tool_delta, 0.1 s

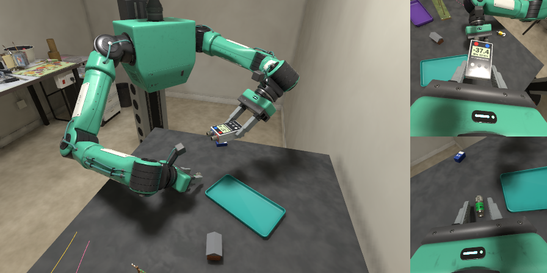R -33 506 525, 52 58 63, 76 1 -65, 42. L 94 347 566, -67 67 -33, -45 -1 89, 55. Camera 538, 1 56 83, 100 -1 0

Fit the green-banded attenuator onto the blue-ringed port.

R499500512500500500500 L500500500500500500490
